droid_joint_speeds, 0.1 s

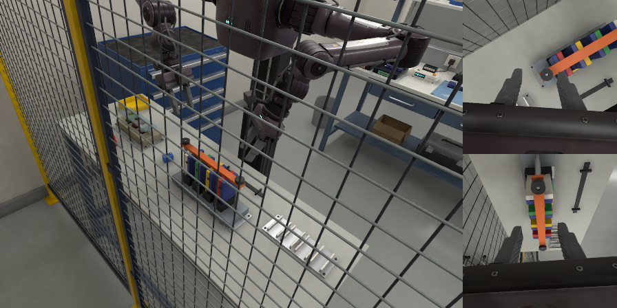R joints 98 25 -104 107 -53 7 82, 429 57 1145, 1 42 -91, -100 -2 -1, 48. L joints 104 93 -109 123 -61 -3 -97, 437 341 1145, 37 -21 -91, -57 -82 -4, 48. Torso joints 928. Base. Camera 975 728 1651, -60 -50 -62, -69 72 9

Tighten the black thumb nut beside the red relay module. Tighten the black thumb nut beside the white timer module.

done
